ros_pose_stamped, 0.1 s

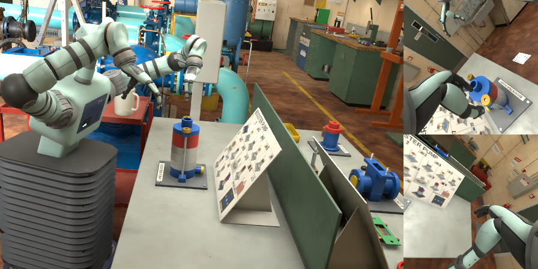R 469 -332 356, 0 0 -100, 97 -26 0, 81, tips 13 -23 96, 18 100 97, 3 101 98. L 515 35 290, 0 0 -100, -20 98 0, 24, tips 13 -14 105, 12 -65 105, 6 -37 62. Base. Camera 849 -1354 690, -17 92 -36, 97 22 10
right_pose: {position: {x: 0.4685, y: -0.3318, z: 0.3558}, orientation: {x: -0.793, y: -0.609, z: 0.000, w: 0.001}}
right_gripper: {position: 0.0806}
right_thumb: {thumb_x: 0.0127, thumb_y: -0.0227, thumb_z: 0.0964}
right_index: {index_x: 0.0180, index_y: 0.1003, index_z: 0.0969}
right_middle: {middle_x: 0.0034, middle_y: 0.1013, middle_z: 0.0984}
left_pose: {position: {x: 0.5149, y: 0.0351, z: 0.2898}, orientation: {x: -0.099, y: 0.995, z: 0.000, w: 0.002}}
left_gripper: {position: 0.0241}
left_thumb: {thumb_x: 0.0129, thumb_y: -0.0138, thumb_z: 0.1045}
left_index: {index_x: 0.0124, index_y: -0.0645, index_z: 0.1051}
left_middle: {middle_x: 0.0057, middle_y: -0.0365, middle_z: 0.0619}
base: {forward: 0.0000, left: 0.0000, turn_left: 0.000}

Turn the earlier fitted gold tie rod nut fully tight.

right_pose: {position: {x: 0.4688, y: -0.3313, z: 0.3558}, orientation: {x: -0.793, y: -0.609, z: 0.000, w: 0.001}}
right_thumb: {thumb_x: 0.0128, thumb_y: -0.0225, thumb_z: 0.0965}
right_index: {index_x: 0.0181, index_y: 0.1001, index_z: 0.0970}
right_middle: {middle_x: 0.0034, middle_y: 0.1014, middle_z: 0.0983}
left_pose: {position: {x: 0.5044, y: 0.0514, z: 0.3155}, orientation: {x: -0.099, y: 0.995, z: 0.001, w: 0.001}}
left_gripper: {position: 0.0244}
left_thumb: {thumb_x: 0.0133, thumb_y: -0.0135, thumb_z: 0.1041}
left_index: {index_x: 0.0124, index_y: -0.0646, index_z: 0.1051}
left_middle: {middle_x: 0.0057, middle_y: -0.0364, middle_z: 0.0614}
base: {forward: 0.0000, left: 0.0002, turn_left: 0.000}
